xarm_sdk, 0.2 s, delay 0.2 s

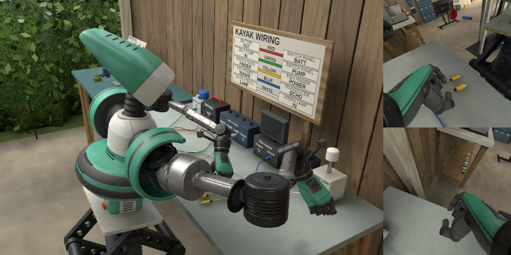R 514 -362 120, 38 19 -90, -1 -98 -20, 12, tips 17 28 106, 17 67 107, 6 43 74, -10 40 66, -21 39 60. L 333 -4 42, -37 7 -93, 17 99 0, 12, tips 17 -28 106, 17 -67 107, 6 -43 74, -10 -40 66, -21 -39 59. Base. Camera -255 -940 805, 43 80 -42, 88 -48 -1
right.set_servo_cartesian([514.0, -361.6, 119.9, -167.2, -21.9, -5.2])
right.set_gripper_position(110)
right.move_thumb(17.4, 27.6, 106.2)
right.move_index(17.3, 66.7, 107.3)
right.move_middle(6.3, 43.4, 74.0)
right.move_ring(-9.7, 40.0, 65.9)
right.move_little(-21.4, 38.7, 59.6)
left.set_servo_cartesian([332.6, -3.5, 41.9, 179.8, -22.2, 170.4])
left.set_gripper_position(110)
left.move_thumb(17.4, -27.6, 106.0)
left.move_index(17.3, -66.7, 107.5)
left.move_middle(6.2, -43.4, 74.1)
left.move_ring(-10.0, -40.2, 66.2)
left.move_little(-21.1, -39.0, 59.2)
base.move(0.0, 0.0, 0.0)

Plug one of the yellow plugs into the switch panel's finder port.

right.set_servo_cartesian([514.0, -361.5, 120.0, -167.2, -22.0, -5.2])
right.set_gripper_position(112)
right.move_thumb(17.5, 27.2, 106.2)
right.move_index(17.2, 67.2, 107.2)
right.move_middle(6.3, 43.6, 74.2)
right.move_ring(-9.8, 40.2, 65.5)
right.move_little(-21.2, 38.7, 59.6)
left.set_servo_cartesian([320.9, 0.3, 33.5, 179.8, -22.1, 170.4])
left.move_thumb(17.5, -26.7, 106.9)
left.move_index(17.2, -66.4, 107.4)
left.move_middle(6.2, -43.6, 74.3)
left.move_little(-21.0, -39.8, 58.5)
base.move(0.1, 0.0, 0.0)
